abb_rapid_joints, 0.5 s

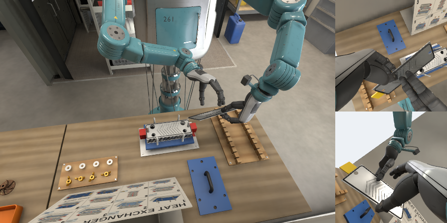R joints 77 10 -115 105 -17 -82 100, 484 65 239, 70 13 -71, 63 36 69, 87, tips 15 -4 125, 24 98 125, 7 98 125. L joints 90 22 -105 56 116 -69 46, 524 109 225, -62 -43 -66, -72 -4 70, 0, tips 16 -44 124, 24 -57 125, 7 -56 125. Torso joints 459. Base. Camera 885 -176 733, -61 11 -79, 16 99 2
T_ROB_R: MoveAbsJ [76.9,9.8,-114.8,105.5,-17.1,-81.9,100.1], vmax, fine, tool0;
T_ROB_R: g_MoveTo 87.3;
T_ROB_R: Set_thumb [15.0,-4.5,124.5];
T_ROB_R: Set_index [23.9,98.0,125.5];
T_ROB_R: Set_middle [6.8,97.6,125.3];
T_ROB_L: MoveAbsJ [89.5,21.7,-104.9,55.7,115.7,-69.2,45.9], vmax, fine, tool0;
T_ROB_L: g_MoveTo 0.0;
T_ROB_L: Set_thumb [15.6,-43.6,123.7];
T_ROB_L: Set_index [24.4,-56.8,125.3];
T_ROB_L: Set_middle [6.8,-56.2,125.0];
Set_torso [458.8];
Set_base [0.0,0.0,0.0];

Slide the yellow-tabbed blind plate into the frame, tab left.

T_ROB_R: MoveAbsJ [74.8,6.5,-114.4,96.4,-15.1,-78.7,98.7], vmax, fine, tool0;
T_ROB_R: Set_thumb [14.9,-4.0,124.6];
T_ROB_R: Set_index [23.8,98.0,125.5];
T_ROB_R: Set_middle [6.8,97.8,125.3];
T_ROB_L: MoveAbsJ [89.6,21.7,-104.9,55.8,115.7,-69.2,46.0], vmax, fine, tool0;
T_ROB_L: Set_thumb [16.4,-59.7,116.8];
T_ROB_L: Set_index [22.4,-47.9,122.0];
T_ROB_L: Set_middle [5.7,-48.3,121.4];
Set_base [0.0,-0.2,0.0];
